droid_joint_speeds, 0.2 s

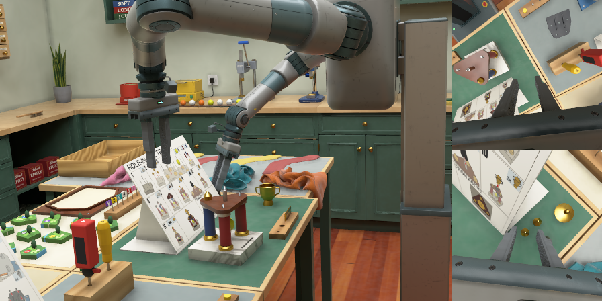R joints 68 52 -106 100 -122 40 -156, 600 -282 73, 29 23 -93, 61 -79 0, 45. L joints 111 53 -124 119 93 -69 -141, 521 301 311, 0 0 -100, 38 92 0, 39. Torso joints 873. Base. Camera -126 1547 642, 34 -91 -22, -94 -34 -6

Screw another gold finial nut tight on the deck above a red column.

[-0.12, -0.07, -0.01, -0.14, -0.07, -0.10, 0.01, 0.64, 0.00, 0.00, 0.00, 0.00, 0.00, 0.00, 0.00, 0.70, 0.000, 0.000, 0.000, 0.00]
